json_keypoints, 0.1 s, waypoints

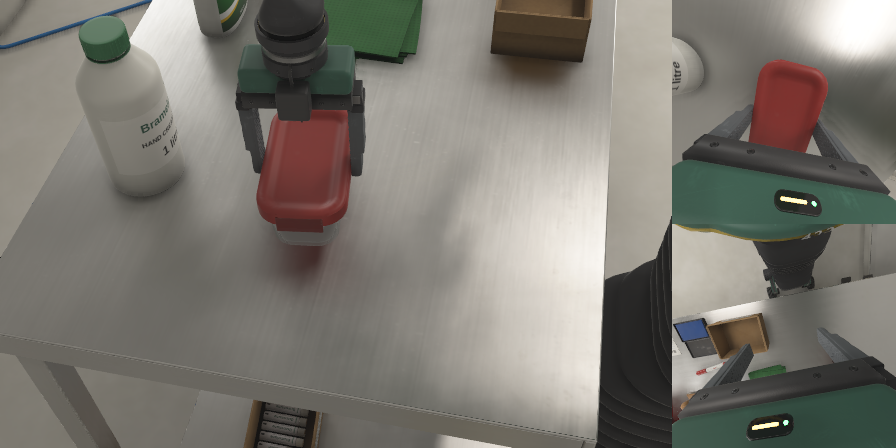R 369 -98 240, 0 0 -100, 0 100 0, 110. L 635 109 64, 0 0 -100, -100 -10 0, 97. Base. Camera 442 741 748, 16 -62 -77, -98 -19 -6
{"right": {"points": [368.8, -97.4, 359.5, 368.6, -162.5, 239.6, 368.6, -32.5, 239.4]}, "left": {"points": [635.6, 108.8, 183.7, 577.0, 103.6, 63.9, 693.6, 114.9, 63.6]}, "base": [0.0, 0.0, 0.000]}

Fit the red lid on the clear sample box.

{"right": {"points": [368.6, -96.7, 359.4, 368.5, -161.8, 239.5, 368.5, -31.8, 239.3]}, "left": {"points": [635.6, 107.3, 183.4, 572.1, 103.1, 63.5, 698.6, 115.3, 63.4]}, "base": [-0.1, 0.2, 0.000]}
